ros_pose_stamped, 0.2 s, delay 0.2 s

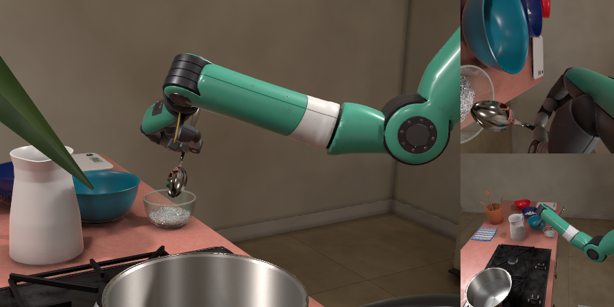R 472 -542 132, -67 -38 -64, 48 -88 2, 0, tips 24 47 133, 28 65 135, 9 54 88. Camera 1001 580 425, -48 -85 -24, -87 49 2
pose: {position: {x: 0.4716, y: -0.5424, z: 0.1318}, orientation: {x: 0.880, y: 0.218, z: -0.406, w: 0.113}}
gripper: {position: 0.0000}
thumb: {thumb_x: 0.0240, thumb_y: 0.0465, thumb_z: 0.1330}
index: {index_x: 0.0278, index_y: 0.0652, index_z: 0.1351}
middle: {middle_x: 0.0087, middle_y: 0.0540, middle_z: 0.0876}

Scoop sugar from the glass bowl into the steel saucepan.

pose: {position: {x: 0.4738, y: -0.5402, z: 0.1025}, orientation: {x: 0.866, y: 0.199, z: -0.442, w: 0.125}}
thumb: {thumb_x: 0.0250, thumb_y: 0.0494, thumb_z: 0.1318}
index: {index_x: 0.0278, index_y: 0.0626, index_z: 0.1337}
middle: {middle_x: 0.0087, middle_y: 0.0540, middle_z: 0.0878}
